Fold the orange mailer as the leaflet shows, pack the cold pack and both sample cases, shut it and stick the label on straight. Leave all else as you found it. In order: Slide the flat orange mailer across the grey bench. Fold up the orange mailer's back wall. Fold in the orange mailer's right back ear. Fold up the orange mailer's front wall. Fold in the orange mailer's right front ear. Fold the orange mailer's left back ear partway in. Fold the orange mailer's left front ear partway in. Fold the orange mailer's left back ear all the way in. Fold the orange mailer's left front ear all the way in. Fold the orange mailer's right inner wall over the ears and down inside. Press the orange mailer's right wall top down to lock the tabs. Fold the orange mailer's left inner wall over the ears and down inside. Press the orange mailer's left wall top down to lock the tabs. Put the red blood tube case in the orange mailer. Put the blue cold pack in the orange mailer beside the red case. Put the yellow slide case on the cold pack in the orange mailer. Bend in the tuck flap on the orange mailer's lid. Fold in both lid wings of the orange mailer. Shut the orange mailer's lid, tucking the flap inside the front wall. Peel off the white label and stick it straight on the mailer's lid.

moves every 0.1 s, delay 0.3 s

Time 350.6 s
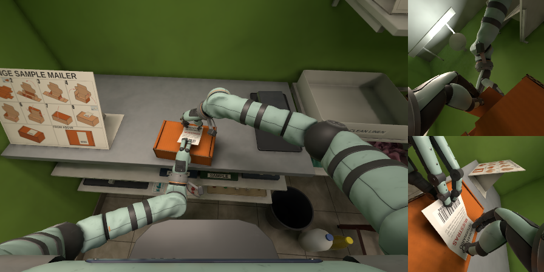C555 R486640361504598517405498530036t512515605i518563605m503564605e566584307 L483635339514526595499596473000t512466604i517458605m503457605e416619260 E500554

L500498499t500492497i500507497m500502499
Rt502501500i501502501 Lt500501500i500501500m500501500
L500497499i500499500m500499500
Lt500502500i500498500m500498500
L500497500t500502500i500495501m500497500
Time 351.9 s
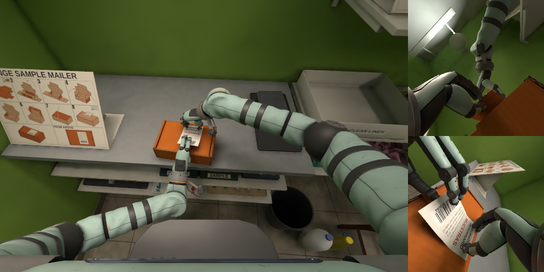C555 R486640362503598518405498530036t512515604i518563605m503564605e565584308 L483635340514526595499596474017t512477604i517448605m503447605e416619260 E500554

Ri501503501 Lt502499501
hold
Rt503501501 Lt502497500
L500498498
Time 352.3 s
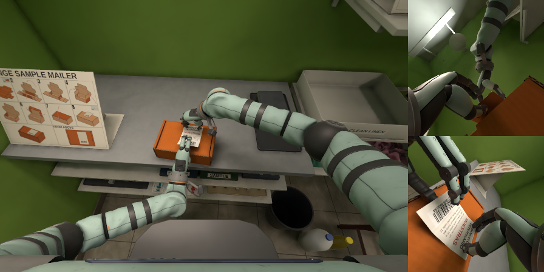C555 R486640362504598518405498530036t512515604i518563605m503564605e565584308 L483635340514526595499596474022t512481604i518446605m503446605e416619260 E500554

L500498494t501497500
Ri500503501 L499499491
L498499491t500497500
L498499491t499498500
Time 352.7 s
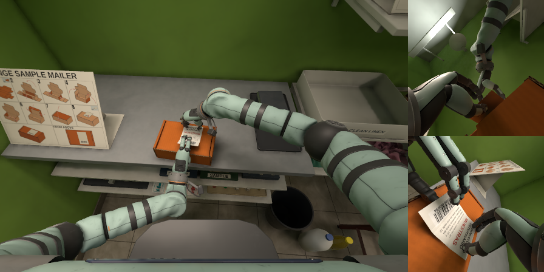C555 R486640362504598518405498530036t512515605i518563605m503564605e565584308 L483634340514526595499596474020t513479604i518446605m503446605e415619260 E500554

L498499490
L497499490
L496498490
Rt504500499i501504500 L493495490
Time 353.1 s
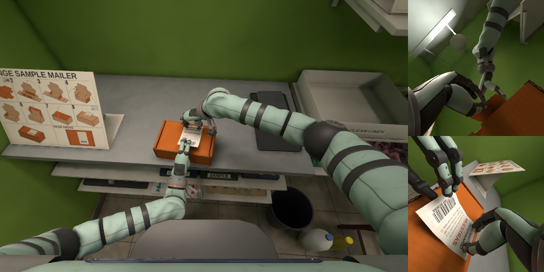C555 R486640362504598518405498530036t512515605i518563606m503564605e565584308 L483634336514526595499596473017t514476605i518446605m503446605e414619257 E500554

L486491488e483495493
L478488488t500504500i500495500m501496501
Rt503500500 L469485492t500510500i500490500m501490501
L463483497t500515500i500485500m500486500
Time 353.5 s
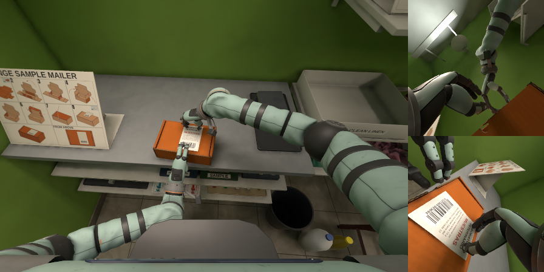C555 R486640362503598518404498530036t512515605i518563606m503564605e565584308 L481634331514526595499596473017t513475604i518446605m503446605e411619253 E500554

L459482499t500518500i500483500m500483500
L457481501t500518500i500482500m500482500
Rt502500501 L457481501t500513500i500488500e465471498
L463484501
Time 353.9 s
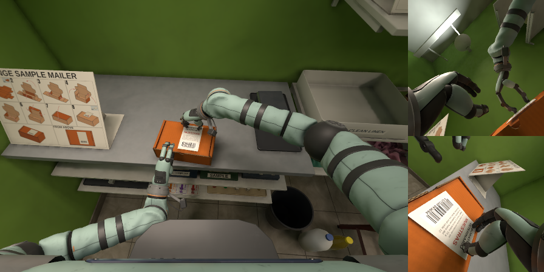C555 R486640362503598518405498530036t513515604i518564605m503564605e565584308 L468628327514527595499596473034t513484605i518437605m504437606e398614250 E500554

L480491501
L494497500
Ri500504501
L501499501500500500500
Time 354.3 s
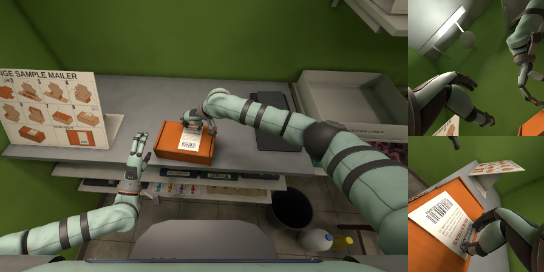C555 R486640362504598518405498530036t513515604i518564605m503564605e565584308 L450620328514527595499596473069t513501605i518420606m504420606e383602248 E500554

Rt502500500 L501499501
hold
hold
hold
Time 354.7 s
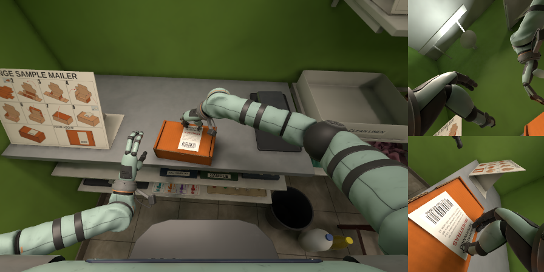C555 R486640362504598517405498530036t513515605i518564605m503564605e565584308 L449620328514526595499596473070t513502605i518420605m504419606e382601248 E500554

hold
L500500501
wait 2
R501498500
R501493498i501504500
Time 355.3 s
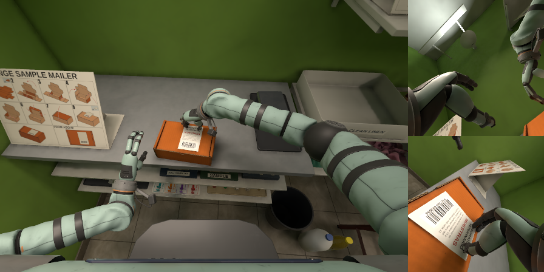C555 R486640362503598518404498530036t513515604i517563605m503564605e565584308 L449620328514526595499596473070t513502605i518420605m504419606e383601248 E500554

R499494489t499500500i501501500
R498499480i500498500 L501498498
R499503484t498500500i500497500
R500505493
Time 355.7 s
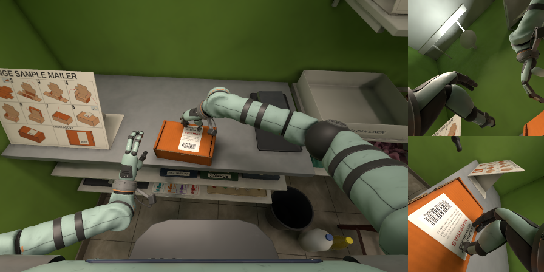C555 R486639360504598517405499530038t515515605i518567606m503564605e566584307 L449620328514527595499596473070t513502605i518420605m504419606e383601247 E500554

R501504499
Ri500499500
R501497500
R501492498
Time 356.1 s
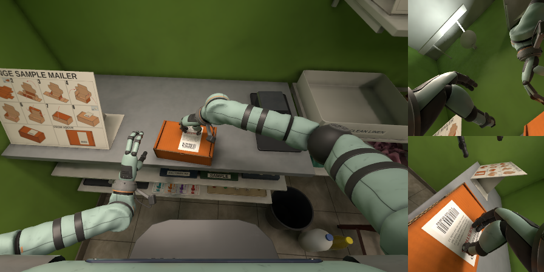C555 R485640356504598518405498530037t513515605i518564606m503564605e568586306 L449620328514526595499596473070t513502605i518420605m504419606e383601247 E500554

R499494489
R498500480
R499504484
R500506493
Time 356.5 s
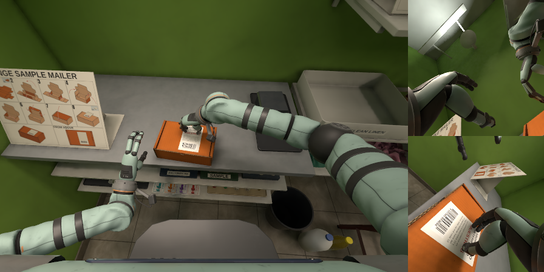C555 R485639355504598517405498530036t513515605i518564606m503564605e569585306 L449620328514527595499596473070t513502605i518420605m504419606e383601247 E500554

R500504498
hold
R501497500
R501491498
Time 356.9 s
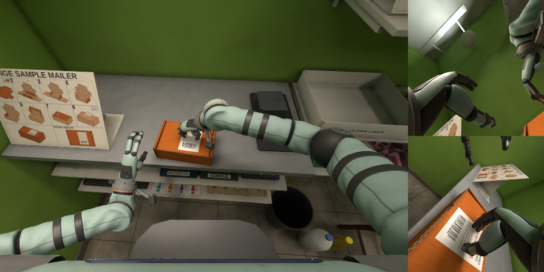C555 R484641350504598518405498530036t513515605i517563605m503564605e570587305 L449620328514526595499596473070t513502605i518420605m504419606e383601248 E500554

R499493488e504497502
R498500480
R499505485
R500506493
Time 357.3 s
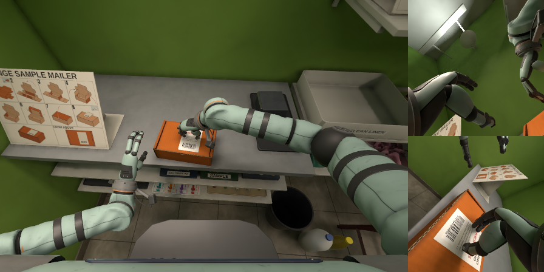C555 R484639349504598517405499530036t513515605i518563606m503564605e570587305 L449620328514527595499596473070t513502605i518420605m504419606e383601247 E500554

R501504498
hold
R501496500
R501491498
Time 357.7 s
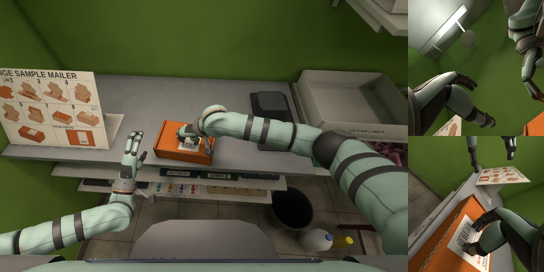C555 R483640344504598518405498530036t512515605i517563605m503564605e571588304 L449620328514527595499596473070t513502605i518420605m504419606e383601247 E500554

R499493489
R498500481
R499505485
R500506494
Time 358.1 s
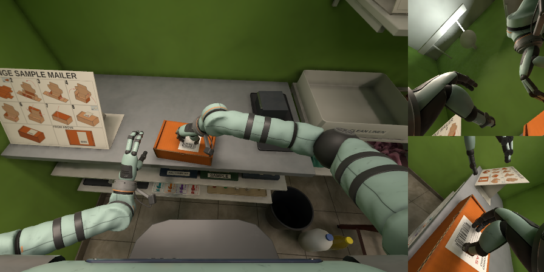C555 R483639343504598517405499530036t513515605i518564606m503564605e572587304 L449620328514527595499596473070t513502605i518420605m504419606e383601247 E500554

R501504499
R501502500
hold
Ri500501500
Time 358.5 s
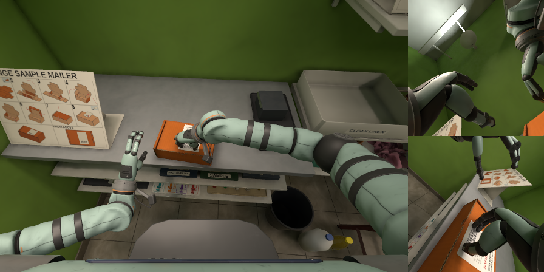C555 R482641339504598518405498530036t513515605i518563605m503564605e572590303 L449620328514527595499596473070t513502605i518420605m504419606e383601247 E500554

hold
hold
R502503500
hold
hold
R501504501t501501500i501501500
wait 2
R502497500i500502500
R503489500t501498500i500505500m500503500
R511481499t500491500i500510500m500509500
R521476497t500486500i500513500m500514500
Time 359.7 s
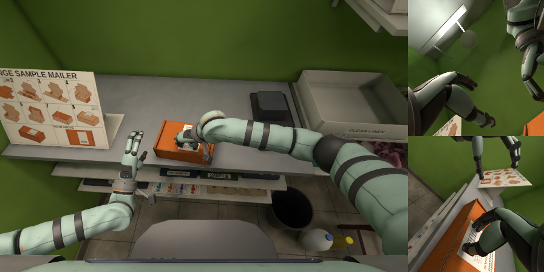C555 R482641339504598517405499530036t513515604i518564605m503564605e572590303 L449620328514526595499596473070t513502605i518420605m504419606e383601248 E500554

R529475495t499487500
R533475495t500492500m500507500
R534474495
R533475495
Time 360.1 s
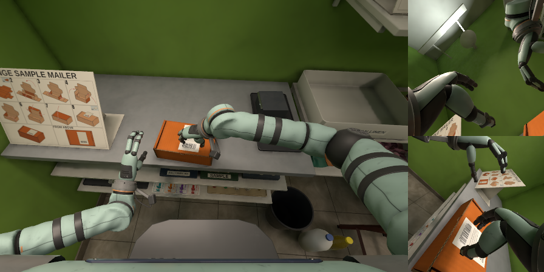C555 R489633338504598518405499530057t513506605i518575605m503574605e578586303 L449620328514527595499596473070t513502605i518420605m504419606e383601247 E500554

R533475496
R531477496
R519485497
R506494498
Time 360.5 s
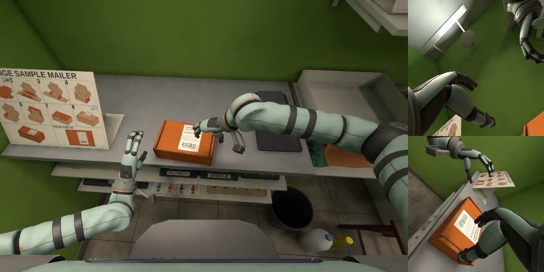C555 R503622337504598518405498530066t513500605i518578605m503579605e592578301 L449620328514527595499596473070t513502605i518420605m504419606e382601247 E500554

hold
hold
hold
hold
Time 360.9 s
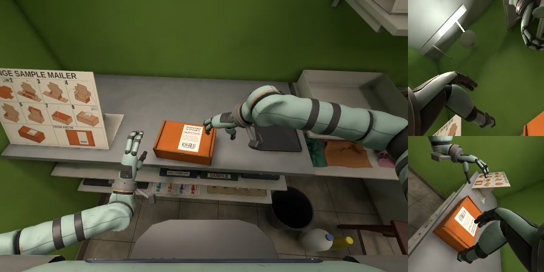C555 R510617336504598517405498530066t513500605i518578605m503579605e599573299 L449620328514527595499596473070t513502605i518420605m504419606e382601247 E500554

R501499499
R501499500
hold
hold
hold
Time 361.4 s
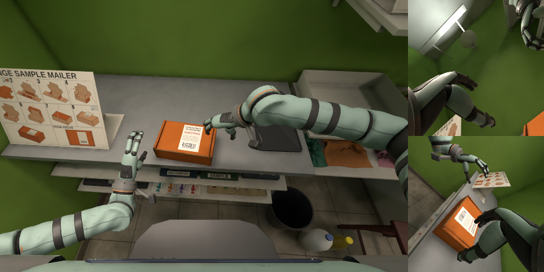C555 R510617336504598517405499530066t513500605i518578605m503579605e600573299 L449620328514527595499596473070t513502605i518420605m504419606e382601247 E500554

hold
hold
hold
hold
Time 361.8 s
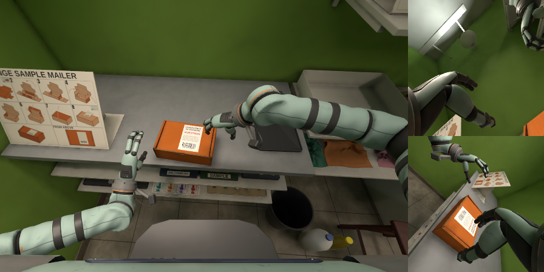C555 R510617336504598517405499530066t513500605i518578605m503579605e599573299 L449620328514527595499596473070t513502605i518420605m504419606e382601247 E500554

hold
hold
hold
hold
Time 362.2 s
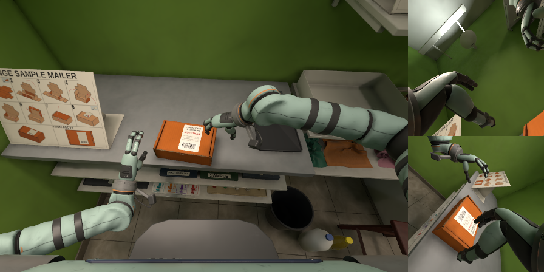C555 R510617336504598517405499530066t513500605i518578605m503579605e599573299 L449620328514527595499596473070t513502605i518420605m504419606e382601247 E500554

done
